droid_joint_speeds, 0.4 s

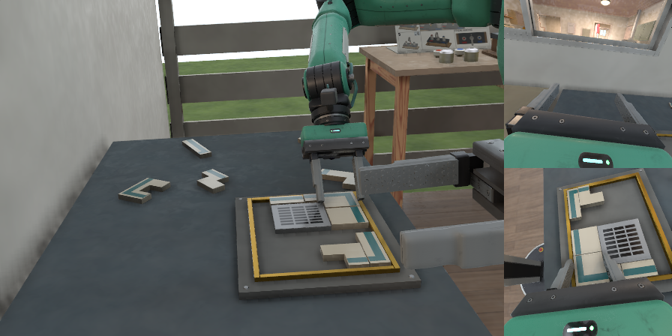R joints 86 44 -108 123 -92 38 -19, 430 -34 37, -5 62 -79, 100 7 -1, 58. L joints -13 29 43 142 -133 54 -1, 460 474 256, 100 4 -7, 4 -100 -7, 110. Torso joints 591. Base. Camera 539 797 414, 4 -93 -36, -100 -3 -5

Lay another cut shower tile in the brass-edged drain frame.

[0.00, 0.00, 0.00, -0.01, 0.01, 0.00, -0.02, 0.24, 0.00, 0.00, -0.01, 0.00, 0.00, 0.00, 0.00, 0.00, 0.000, 0.000, 0.000, 0.000]
